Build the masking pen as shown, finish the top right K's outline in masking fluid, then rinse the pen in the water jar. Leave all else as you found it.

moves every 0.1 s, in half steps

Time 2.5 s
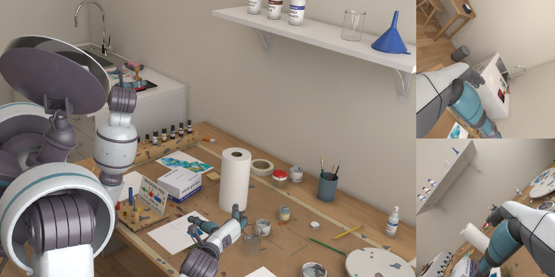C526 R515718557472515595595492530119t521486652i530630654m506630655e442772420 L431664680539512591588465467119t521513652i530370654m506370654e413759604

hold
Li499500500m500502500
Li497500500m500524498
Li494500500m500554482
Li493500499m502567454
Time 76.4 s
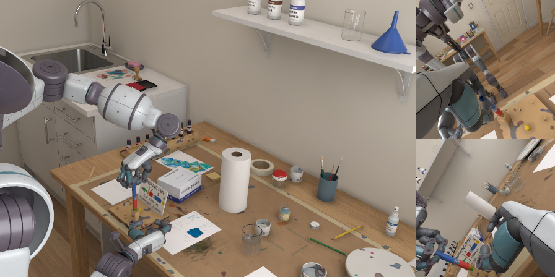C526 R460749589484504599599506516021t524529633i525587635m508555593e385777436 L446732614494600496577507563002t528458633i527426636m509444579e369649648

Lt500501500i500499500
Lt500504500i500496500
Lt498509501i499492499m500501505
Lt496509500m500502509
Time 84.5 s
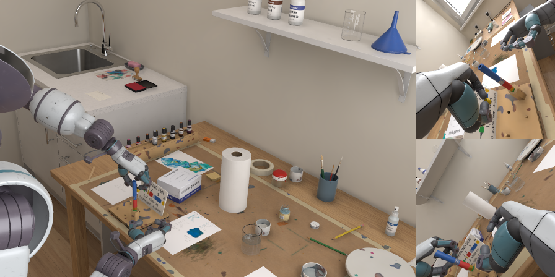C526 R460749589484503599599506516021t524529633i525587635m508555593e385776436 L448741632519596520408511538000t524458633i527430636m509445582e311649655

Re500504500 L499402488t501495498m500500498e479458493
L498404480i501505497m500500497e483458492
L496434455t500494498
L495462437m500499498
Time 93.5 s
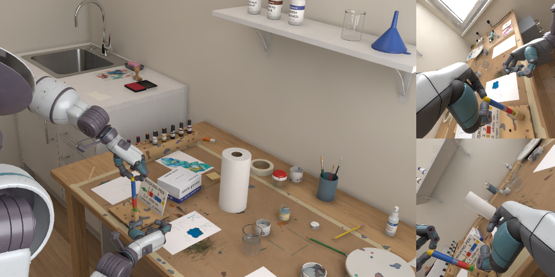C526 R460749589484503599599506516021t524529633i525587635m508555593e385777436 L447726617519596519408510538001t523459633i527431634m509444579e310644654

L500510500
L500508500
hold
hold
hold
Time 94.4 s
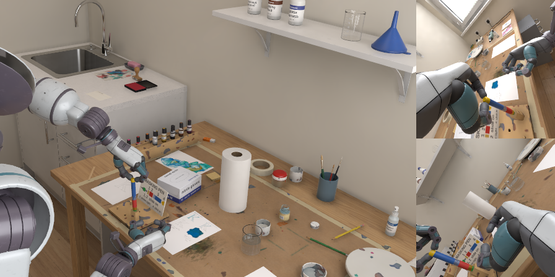C526 R460749589484503599599506516015t524534633i526583634m508555591e385777436 L447727616519596519408510538003t522460633i527430635m509444579e310644654

Rt500501500i500498500 Lt501501500i500499500
Rt500505498i501494498m500500498 Li500499500
Rt500500501i500499501m500501501 Lt501505500i499495500m500500501
Rt500501500i500498500m500501500 Lt501509500i498488500m500501506
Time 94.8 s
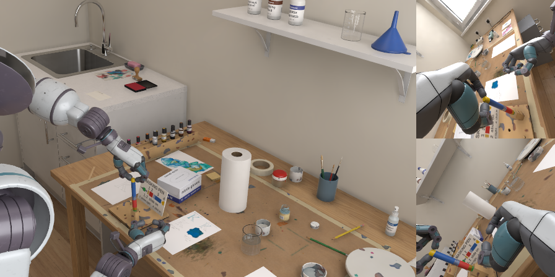C526 R460749589484503599599506516011t524536633i526580634m508554592e385777436 L447727617519596519408510538008t523463633i527426635m509444579e310645654

Rt500497501i500503502m500500502 Lt501506500i499490500m500502509
Ri500502501 Lt500502500m500502509
Re512492490 Lt500498500i500499501m499500507
Re533492478 Lm499500505
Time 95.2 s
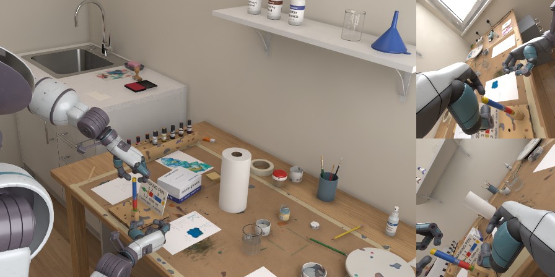C526 R460749589484503599599506516014t524534633i526583635m508554593e386777436 L447726617519596519408510538014t524467633i526418635m509446590e310644654

Re550494471
Re556498470 Lm500500502
Re559496473
Re559494473
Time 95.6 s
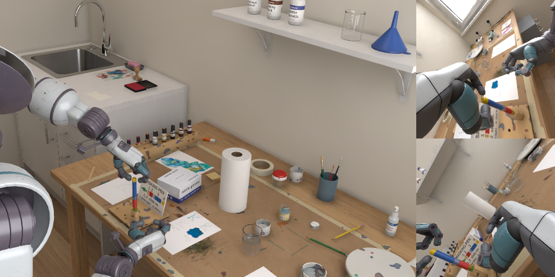C526 R461749589484503599599506516014t524534633i526583635m508554593e398776430 L447727617519596519408510538013t524466633i526418636m508446593e310644654

Re561490474
Re564488476
R500500500e566486477
Re569484479
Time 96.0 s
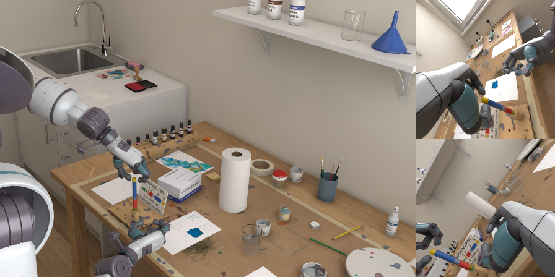C526 R461749589484503599599506516014t524534633i526583635m508554593e411774424 L447727616519596519408510538013t524466633i526418636m508446593e310644654

Re573482479
Re578478480
R499500502e579476484 L500498500
R496500507e553486498 L500480500
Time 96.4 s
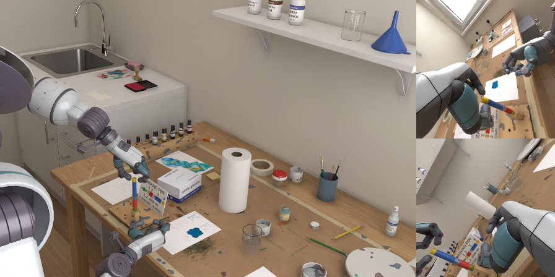C526 R460749589484503599599506516014t524534633i526583635m508554593e427769421 L447727617519596519408510538013t524466633i526418636m508446593e310644654

R489500513 L498460501498498501500
R482496524 L487464506489488499500
R475496536 L475480513481478499500
R471496545e488516547 L470498519477474498500
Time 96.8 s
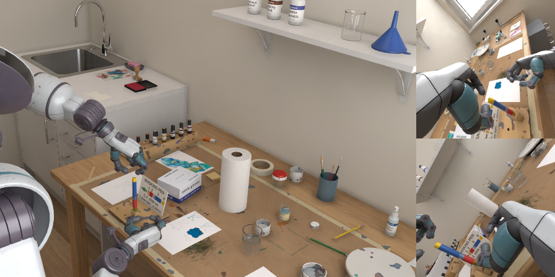C526 R456749595484503599599506516014t524534633i526583635m508554593e427771426 L443720618517598512405514526013t524466633i526418636m508446593e304643653

R468496550e487516551 L470506519476474496500
R467496551e484516554 L469508517474474497500
R468496550e480514555 L469506517475474499500
R471496545e483512550 L469506517475472499500
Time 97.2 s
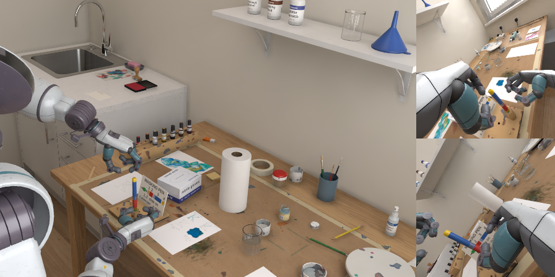C526 R449748606484503599599506516014t524534633i526583635m508554593e424774437 L437722621518598497402518504013t524466633i526418636m508446593e293648651

R480498539e487508543 L469506517474472497500
R486500533e491506536 L469508517476474496500
R492500529e494504531 L469506517477474498500
R494502522e496504524 L469508517475472499500
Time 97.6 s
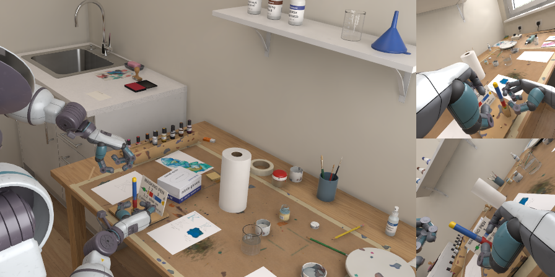C526 R446748614484503599599506516014t524534633i526583635m508554593e421776445 L430723624522596482404518480013t524466633i526418636m508446593e283653647

R495500518e497502519 L469508517475472499500
R496500516e497502518 L469514515477474498500
R498500515e499502517 L471520514477474498500
R499502513e500500515 L477540513475472499500
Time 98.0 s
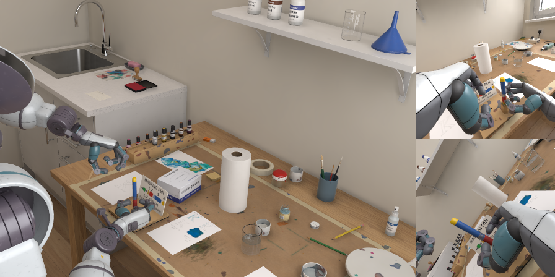C526 R445748617484504599599506516014t524534633i526583635m508554593e421776449 L424726627527592471409514460013t524466633i526418636m508446593e273657644

R499500511e499500511 L482558511474472497500
R500500506e498500507 L488582508476474496500
Re499500502 L493598504477474498500
L497600503479476498500
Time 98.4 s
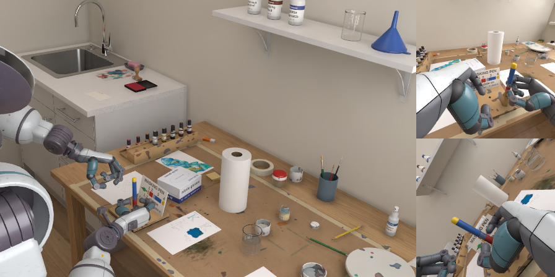C526 R445748618484504599599506516014t524534633i526583635m508554593e420776451 L422745628537584460421505439013t524466633i526418636m508446593e272661643

L499592502481478499500
L498566501487484499500
L498538501494492500500
L498516501498496499500
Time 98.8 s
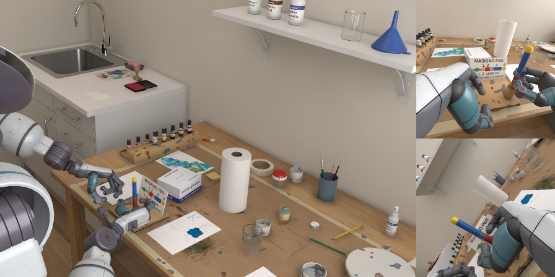C526 R445748618484504599599506516014t524534633i526583635m508554593e420776451 L422757628541580456427500431013t524466633i526418636m508446593e275668644

L500504500
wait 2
Rt500501500i500498500
Rt500505500i500495500
hold
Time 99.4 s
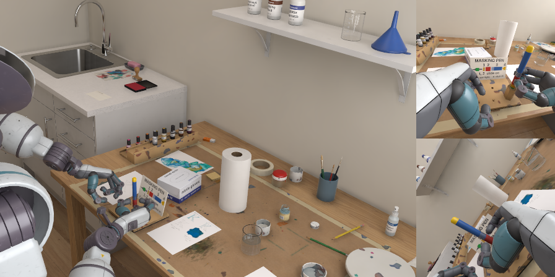C526 R445748618484504599599506516012t524535633i526581635m508554593e420776451 L422757628542580456428500431013t524466633i526418636m508446593e275668644

Ri501495500
Ri501495500
Ri501495500
Rt499501500i500495500
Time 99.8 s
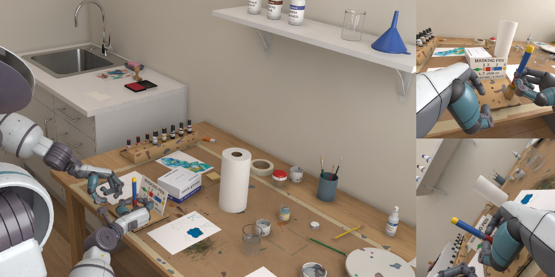C526 R445748618484504599599506516005t525539633i527574636m508554593e420776451 L422757628542580456428500431013t524466633i526418636m508446593e275668644

Rt499503500i500495500
Rt500504500i500499500
Rt500501499i500498498
Rt501503498i501496497m500500497
